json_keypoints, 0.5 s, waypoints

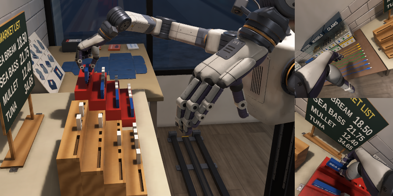R 618 -345 225, 13 -2 -99, 97 -22 13, 7, tips 15 35 125, 24 56 125, 7 57 125, -10 42 56, -22 42 51. L 511 432 365, 0 0 -100, -100 0 0, 96, tips 15 12 123, 21 -106 124, 4 -106 125, -13 -107 122, -28 -104 102. Camera 778 891 620, -28 -88 -39, -95 31 -1
{"right": {"points": [602.5, -342.8, 343.8, 605.1, -342.4, 223.0, 631.3, -348.5, 226.6], "thumb": [14.9, 34.5, 124.5], "index": [24.2, 56.5, 125.3], "middle": [6.6, 56.9, 125.3], "ring": [-10.4, 42.0, 56.2], "little": [-21.9, 41.7, 50.6]}, "left": {"points": [511.5, 432.4, 484.9, 453.4, 432.1, 365.0, 569.4, 432.3, 364.9], "thumb": [15.1, 12.0, 123.1], "index": [21.1, -105.6, 124.2], "middle": [4.0, -106.2, 125.3], "ring": [-12.5, -106.9, 121.5], "little": [-28.1, -104.4, 102.2]}}

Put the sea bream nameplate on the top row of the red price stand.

{"right": {"points": [603.5, -344.9, 326.3, 609.5, -345.3, 206.0, 628.8, -349.8, 208.7], "thumb": [17.0, 49.5, 119.7], "index": [22.6, 49.2, 122.6], "middle": [6.0, 49.8, 122.2], "ring": [-10.1, 41.8, 56.4], "little": [-21.4, 41.3, 51.4]}, "left": {"points": [511.3, 432.6, 484.9, 453.3, 432.4, 364.9, 569.3, 432.6, 364.9]}}
